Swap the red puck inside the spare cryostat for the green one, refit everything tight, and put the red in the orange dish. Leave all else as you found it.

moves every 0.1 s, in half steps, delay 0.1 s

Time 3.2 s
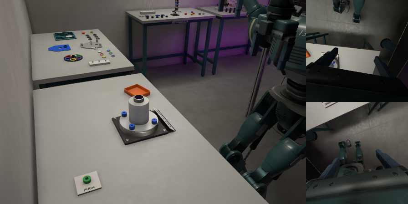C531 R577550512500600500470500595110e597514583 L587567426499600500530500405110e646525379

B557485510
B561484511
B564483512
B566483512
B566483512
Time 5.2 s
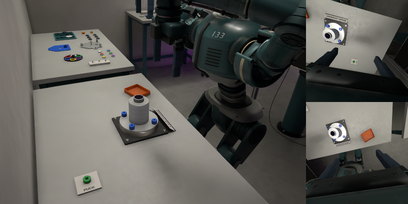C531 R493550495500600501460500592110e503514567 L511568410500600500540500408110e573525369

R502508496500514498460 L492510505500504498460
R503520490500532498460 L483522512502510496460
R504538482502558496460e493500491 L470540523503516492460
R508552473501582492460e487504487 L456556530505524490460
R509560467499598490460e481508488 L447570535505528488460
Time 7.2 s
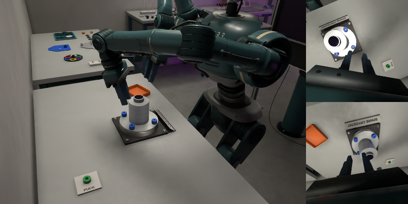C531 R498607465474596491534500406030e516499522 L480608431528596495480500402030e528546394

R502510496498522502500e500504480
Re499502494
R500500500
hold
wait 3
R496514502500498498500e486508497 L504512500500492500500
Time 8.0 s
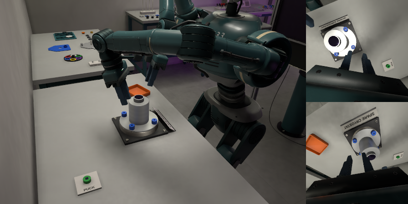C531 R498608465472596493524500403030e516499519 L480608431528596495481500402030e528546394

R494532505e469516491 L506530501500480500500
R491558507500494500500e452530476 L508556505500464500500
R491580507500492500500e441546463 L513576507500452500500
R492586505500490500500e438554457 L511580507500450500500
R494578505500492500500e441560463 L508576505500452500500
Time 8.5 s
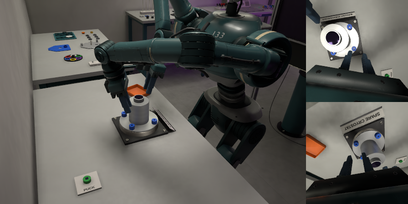C531 R497620466473596492528500404030e506506514 L482619432528596501505500400030e528550391

R496556502500494500500e452548478 L506554503500466500500
R498534500e469532491 L504532502500480500500
R498514500498498502500e486514497 L500512502500490500500
hold
hold
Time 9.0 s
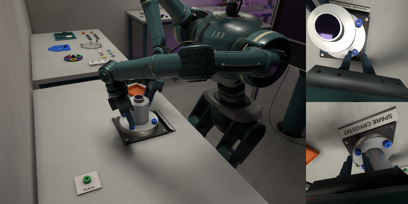C531 R496633467473596490533500406030e495517509 L484632433527596509532500405030e528556389

L500500500
hold
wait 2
R500508498e490510497 L500508502500500500497
R499516494e480522496 L502516504
R499524492e470534497 L503524506
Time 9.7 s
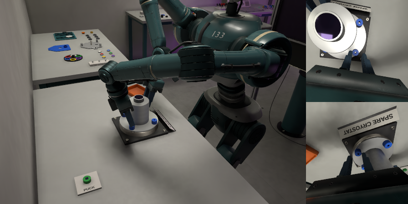C531 R496635467473596490533500406030e494517509 L483633433527596509532500405027e528556389

R499526494e466542499 L503528506
R500522496e470536503 L500522504
R498514498e480526504 L500514502
R500506500e490512503
Re496504500
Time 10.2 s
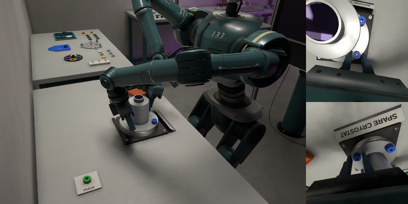C531 R496640466473596490533500406030e487526509 L484638434527596509532500405027e527559389

hold
R500500500502500500470 L500500500500500500473
hold
R500500500500500500500
R500500500
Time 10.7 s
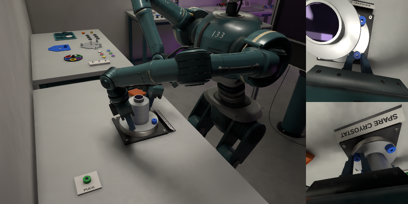C531 R496640466473596491533500406021e487527508 L484638435527596509532500405021e527559389

hold
hold
R500500500500486500500e487510517 L500500498500488500500
R500500500500468500500e471522537 L500500498500468500500
R500500500500436500500e452542569 L500500498500434500500
R498500500500408500500e446552595 L500500498500406500500
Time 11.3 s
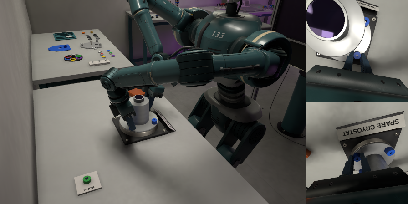C531 R496640466475596486549500413021e484529512 L484638435525596514547500412021e528559388

R498500498500396500500 L500500498500396500500e531474465
R498500498500398500500e496492549 L500500498500398500500
R500500498500410502500 L500500498500408500500
R500500498500422502500 L500500498500420498500
R500500498500426502500 L500500498500426498500
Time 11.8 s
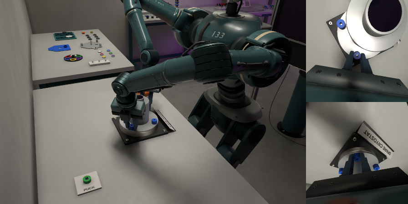C531 R496640466497596472599500488021e478532529 L484638435503596529599500487021e536551380

R500498498500428502500e497504516 L500500498500430498500
R500498498500432502500e477540540 L500500500500432500500
R500498498500434500500e467568553 L502498500500434500500
R500498498498448500505e472566547 L502498498500448498505
hold
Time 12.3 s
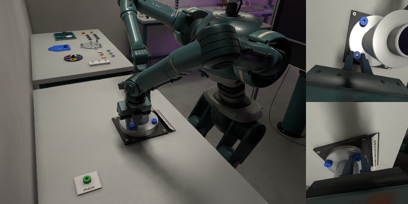C531 R496640466514596475589499546021e473542538 L484638435487596526589500545021e538541382

R500498498500512500510e497510510 L502500500500514500510e504526482
R500498500500550500507e497514512 L502500500500552500507e508574457
R500502502500574500500e490540523 L500500498500574500500e504594457
R500502502500586500500e483574530 L498500498500586500500
R498502500500594500500e482602522 L498502500500594500500
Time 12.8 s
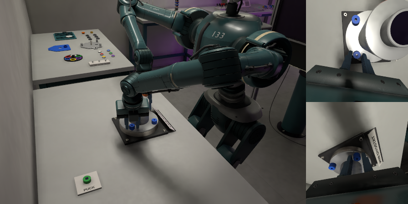C531 R496640465503596472599500511028e472547541 L484638434497596529600500509028e539553376

R496500500500602500500e486594501 L500500502500600500500
R498500500500608500500 L500500500500606500500
R500500500498610500500 L500500500500610500500
R500500500498616500500 L500502500500614500500
R500500500500600500497e499518440 L500500502500598500497
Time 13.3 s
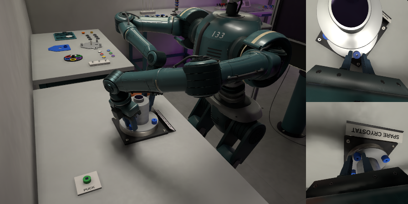C531 R496640465478596481565500424028e469567539 L484638434522596518564500423028e532562382

R502500500500558500500 L500500500500558500500
R500500500500504500475 L500500500500504502473
R500502500500442500500 L500500500500442502500
R498500502502402500500e501478558 L502500500500400500500e531488459
R498500502502386500500 L502500500500386500500
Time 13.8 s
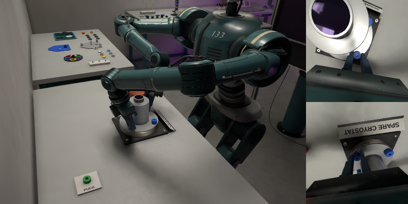C531 R496640465479596481567500426021e469567537 L484638435521596518566500425021e531563383

R498500502500388500500e507472558 L502500500500388500500
R498500502500394502500e508462539 L502500500500394498500
R498500502500400502500 L502500500502398498500
R498500502500404502500 L502500500502402500500e525460484
R498500502500402502500 L500500500500402500500
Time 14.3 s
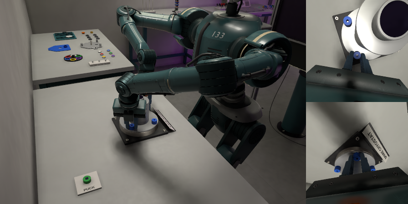C531 R496640465504596472599500512021e470561547 L484638435496596528599500511021e539556375

R498500502500420502505 L500500500500420500505e507448509
R498500502500454500500 L502500500502454500500
R498500500500500500510 L502500500500502498510e502508496
R498500500500550500507e501508506 L500500502500552498507e504564478
R500500500500584500500e499548514 L500500500500584500500e498590480
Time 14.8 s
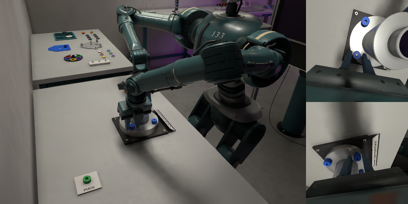C531 R496640465512596474592500539031e470561547 L484638435489596526593500538031e540551376

R500502500500600500500e499582512 L500502496500598500500e499554492
R498500502498604500500 L500500498500604500500
R498500502498608500500 L498500502500608500500
R500500498500608500500 L500500502500608500500
R500502498500612498500 L500502500500610500500
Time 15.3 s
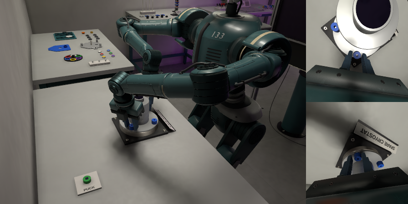C531 R496640466486596475586500449028e470574546 L484638435515596524585500448028e535565377

R500500500500614498497 L500500500500612500497
R500500502500584500500 L500500500502584500500
R502500500500538500475 L500500500500538500474
R500500500500478500500 L500500500500476500500
R498500502500422500500e498476550 L500500498500422500500
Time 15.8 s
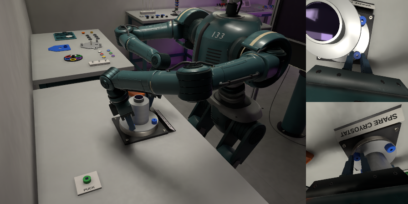C531 R496640465474596488542500409020e469580535 L484638435526596512541500409020e529568385

R498500502500392502500 L500500498500392500500
R498500502500386502500 L500500498498386500500e536484457
R498500502502390502500 L502500498498390500500
R498500502502396502500e503462536 L502500498500394500500
R498500502500398502500 L502500498500398500500
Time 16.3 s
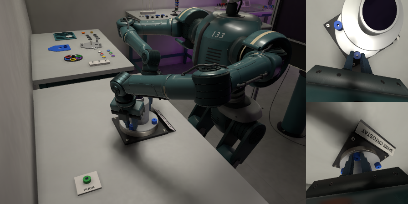C531 R496640465494596472597499476020e470574547 L484638435507596527597500474020e536565376

R498500502500398502500 L500500498500398500500e523462484
R496500502500404502506 L500500498500404498505
R496500502500438502500 L502498498500436498500e508466499
R496500502500480502510 L502498500500480500510
R496500502500534502508 L502500500500534500508e501540492
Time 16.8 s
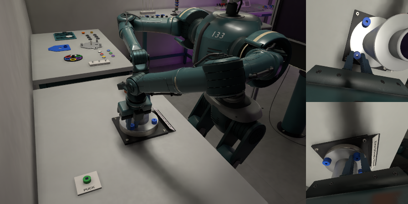C531 R496640465514596475588500547025e470570550 L484638434487596525589500546024e541557373

R500500502500576500500e503530510 L500500500500578500500e497568492
R500500500500598500500 L500502496500598498500
R498500500500604500500 L500500500500604500500
R500500498498608500500 L500500502502606500500
R502500500498610498500 L500502500502610500500
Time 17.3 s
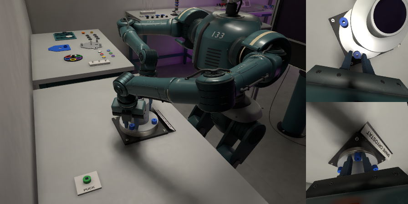C531 R496640466492596473597500474028e470575550 L484638434508596527596500472028e539567374

R500500500500614498500 L500500500500612500500
R500500500500616500500 L500500500500614500500e460498548
R500500500500594500496 L500500500500594500496
R500500500498552500500 L500500500500552500500
R500502500500496500473 L500500500500496502476
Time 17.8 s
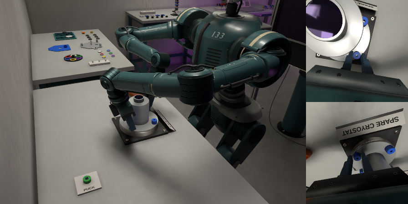C531 R496640465473596490537500407024e470582535 L484638434527596510535500406024e529570385

R500502500500436500500 L500500500500436502500
R498500502502398500500e498468564 L502500498500398500500
R498500502502384502500 L502500498500384498500
R498500502502386502500 L502500498500384498500
R498500504500388502500e506470546 L502500498500386500500
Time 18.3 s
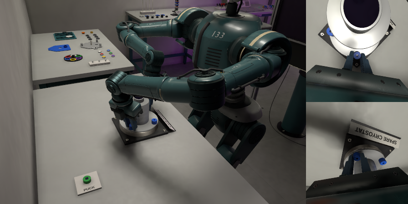C531 R496640465487596475588500453021e470578544 L484638435514596525587500451020e534569378

R498500504500392502500e503464532 L502500498500390500500e535474467
R498500504500394502500 L502500498500394498500
R496500504500402502505 L502500498500402498505
R496500502500434502500 L502500498500432498500
R496500502500470502500 L502500498500470498500
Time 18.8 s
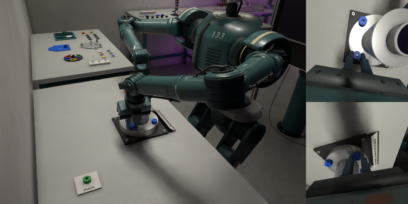C531 R496640465514596474589499545021e470572551 L484638435487596525590501544021e543563371

L502500500500490498500
hold
hold
hold
hold
R496500502500540502510 L500500500500540500510
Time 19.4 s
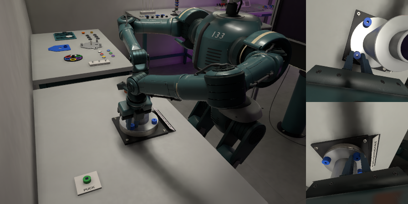C531 R496640465515596475587500549021e470572551 L484638435486596525588500547021e543563371

R496500502502582500507 L500500500500582500507e490540505
R502500500500602498500e500518496 L500500500502600500500
R502500500500604500500 L502502500502604500500
R500500500500606500500 L500500500500606500500
R498500500498610500500 L500500500500608500500
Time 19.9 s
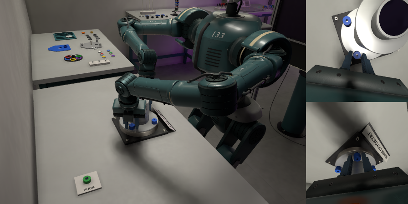C531 R496640466495596472599500483028e470575549 L484638434505596528598500482028e539570373

R500502500498612500500e495522442 L500500500500612500500
R500500500500614498500 L498500500500614502500
R500500500500596498497 L500500500500594500497
R502500500500554500500 L500500500500554500500
R500500500500496500475 L500500500500498500473
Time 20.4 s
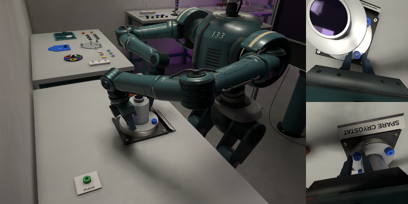C531 R496640465474596488541500409025e470582535 L484638435526596511540500408027e529572385

R500500500500436500500e497478538 L500500500500436500500e520496474
R498500502500400500500 L500500498500398500500
R498500502500386502500 L500500498500386500500
R498500502500384502500e505470560 L500500498500384500500
R498500502500388502500e504460546 L500500498500388500500
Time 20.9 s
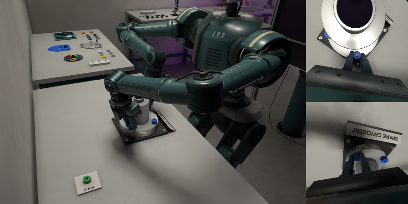C531 R496640465487596475588500453021e470576547 L484638435514596525588500452021e537571376

R498500502500392502500 L500500498500392500500
R498500502500396502500 L500500498500396500500
R498500502500400502504 L500500498500402498504e517472486
R498500502500432502500 L500500498500434498500
R498500500500474502510 L502500498500474500510
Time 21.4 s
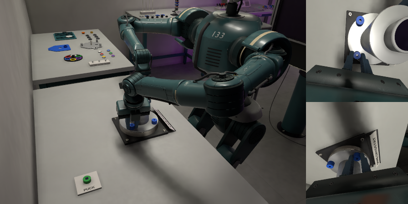C531 R496640465513596474590500543021e470571551 L484638435488596526591500541021e543566370

R498500500500530500507 L500500498500528500507
R500500500500574500500 L500500500500574500500
R500500502500598500500 L500500502500598500500
R500500500500604500500 L500500502500606500500
R500500498500606500500 L500500500500606500500
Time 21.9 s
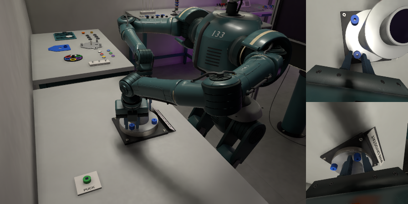C531 R496640466501596472600500504028e470573551 L484638434499596529600500503028e541568372

R500500500498608498500 L500500500500608500500
R500500500498610498500 L500500500500610500500
R500500500500614500500 L500500502500614500500
R500500500500600500496e499522440 L500502500500598500496
R500500500500558500500 L500500500502556500500e482492524
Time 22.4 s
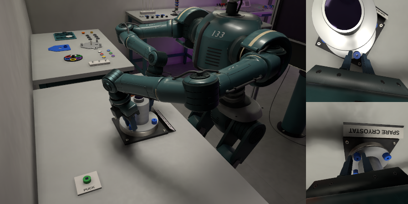C531 R496639465477596484557500418028e469580538 L484638435524596515555500417028e531572383

R500500500500504500475 L500500500500502500474
R500500500500442500500 L500500500500442502500
R500502502500402500500 L500500498500402500500
R500502502500388500500 L500500498500390500500
R500502502502388502500e503470556 L500500498498390500500
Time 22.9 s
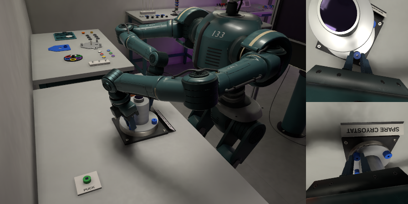C531 R496639465481596478574499433020e470578544 L484638435519596521574500432020e534571378

R500502502502390502500e502460544 L500500498498390500500
R500502502502394500500 L500500498500392498500
R498500502500394500500 L500500498500394500500
R498500502500398500505e501484508 L500500498500400500505e524470480
R498500502500428502500 L502500498500428500500
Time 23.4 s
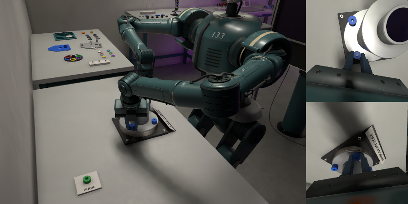C531 R496639465508596472597499526020e470571551 L484638435493596528597500524020e543567370

R498500502500466502510 L502500498500466500510
R498500502500518502508 L500500498500518498508
R500500500500566500500 L500500500500566500500
R500502500500594500500e500518498 L500500502500594500500
R500500500498604500500 L500500500500604500500
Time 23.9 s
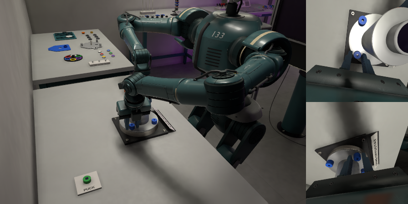C531 R496640466505596472598500518028e470572551 L484638434495596528599500516028e541568372

R500500500498606500500 L500500502500606500500
R500500500500608498500 L500500500500606500500
R500500500500610498500e495520442 L500502500500610500500
R500500498500614500500 L500500500502614500500
R500500500500604500496 L500500500502604500496
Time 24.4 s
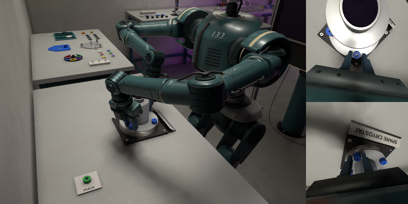C531 R496639465481596479575500434028e469577542 L484638434519596521574500433028e533571380

R500500500498566500500 L500500500500566500500e477494530
R500500500498514500475 L500500500500514500476
R500500500500454500500e498486528 L500500500500452502500
R500500502502408500500 L500500498498406502500
R500500502502390500500e500466566 L500500498498390500500
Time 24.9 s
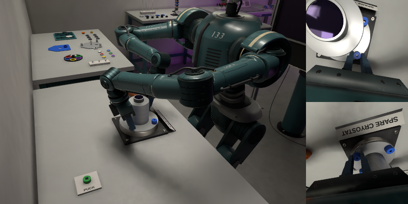C531 R496639465475596486548500412021e469580536 L484638435525596514547500412021e530571384

R500500502500388500500 L500500498500388498500
R500500502500392502500e505472552 L500500498500392500500
R500500502500394502500e505466532 L500500498500394500500
R500500502502398502500 L500500498500398500500
R498500502502396502500 L500500498500398500500e524474480
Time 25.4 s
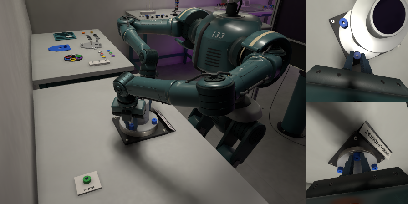C531 R496639465498596471600500492021e470572549 L484638435502596528600500490020e540569373

R498500502500414500505 L500498498500414498505
R498500502498454500500 L502498498500452498500
R498500502500484500500 L502498498500482500500
R498500502500496502500
hold
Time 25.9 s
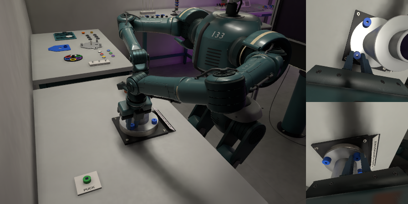C531 R496639465515596475588499548021e470570550 L484638435486596525588500547021e543565370

hold
hold
hold
R498500500500540500510 L500500500500540500510
R498500500500582500507 L500500500500582500507
R500500500500600500500 L500500500500600500500
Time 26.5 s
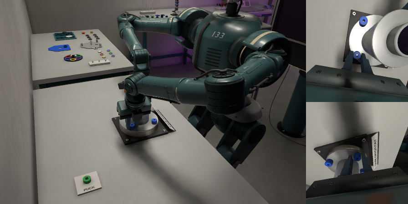C531 R496639465509596473595500530029e470570551 L484638435491596527596500529027e543566370

R500500500500606500500 L500500500500604500500
R500500500498608500500 L500500500500606500500
R500500500498608498500 L500500500500610500500
R500500500500612498500 L500500502500612500500e460502546
R500502500500614498500 L500500500500614500500
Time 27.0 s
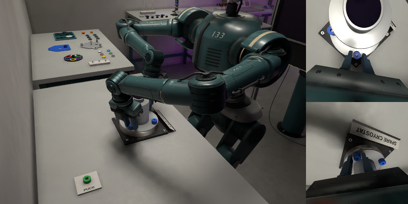C531 R496639465480596480571500430028e469576541 L484638435520596520570500429028e533571380

R500500498500596500497 L500500500500596500497
R502500500500554500500 L500500500502554500500
R500500500500498500475 L500500500500496500475
R500500500500438500500 L500502500500436500500
R500500500500400500500 L500502500500400500500
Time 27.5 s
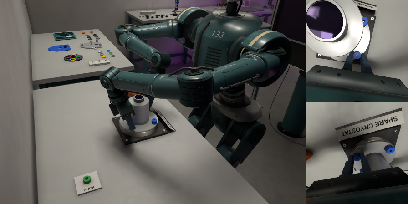C531 R496639465475596488544500410021e469579534 L484638435526596512543500410021e529571385

R500500500500388500500e502472566 L500502500500388500500e538490452
R500500500500390500500 L500502500498390500500
R500500500500392502500e504468544 L500500500500394500500
R500500500500396502500e502464528 L500500500500398500500
R500500500500398502500 L500500500500400500500
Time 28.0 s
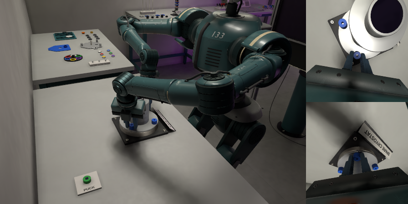C531 R496639465500596471600499498021e470570550 L484638435501596529600500497021e540568372

R500500500500400502504 L500500500500400498504
R500500500500428502500 L500500500500428498500
R500500500500466502510 L500500500500466500510
R500500500500518500507 L500500500500518500507
R500500500500566500500e503528510 L500500500500568498500
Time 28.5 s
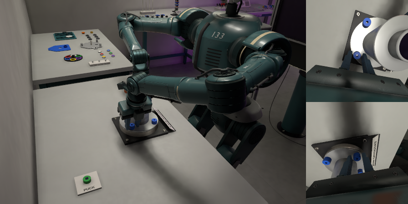C531 R496639465512596474591499541028e470570550 L484638435488596526592501540028e543566370

R498500500500594500500 L500500500500594498500
R498502500498604500500 L500502500500602500500
R500502500498608500500 L500502500502606500500
R500500500500608500500 L500500500502608500500
R500500500500610500500 L500500500500612500500
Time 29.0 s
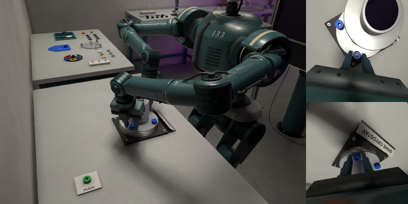C531 R496639465486596475587500451028e470577546 L484638435514596525587500450028e536571377

R500500500500614498500 L500500500500614502500
R500500500500606498496 L500500500500604500496e464494545
R500500500500566500500 L500500500500564500500
R500500500500514500472 L500498500500514500475
R500500500500454500500e498480526 L500500500500454500500
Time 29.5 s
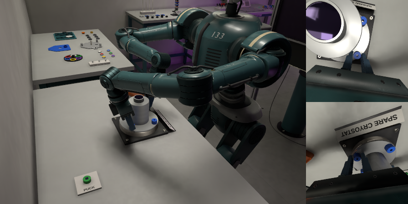C531 R496639465474596490536500407021e470583534 L484638435527596510535500406021e529570385

R500500500500408502500 L500500500500408500500
R500500500500388502500 L500500500500388500500
R500500500500384500500 L500500500500384500500
R500500500500388500500e504468550 L500500500498388500500
R500500500500394502500e502462528 L500500500500394498500
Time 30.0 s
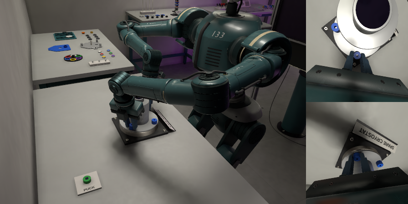C531 R496639465491596473594499467020e470578547 L484638435509596527594501467020e536570376

R500500500500396502500 L500500500500396498500
R500500500500396502505 L500500500500398498505
R500500500500424502500 L500500500500424500500e509476493
R500500500500464502510 L500500500502464500510
R500500500500518502508 L500500500500518498508
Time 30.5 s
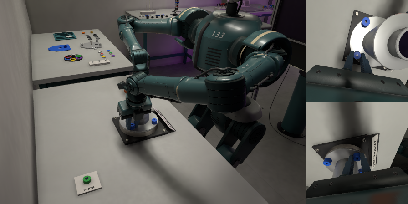C531 R496639465514596475589499546025e470572551 L484638435486596525589501546025e543565370

R500500500500566500500 L500500500500568498500
R498500500498594500500e500516504 L500500500500594500500
R498500500498602500500 L500500500500602500500
R500500500500606500500 L500500500500606500500
R500500500500610500500 L500500500500610500500
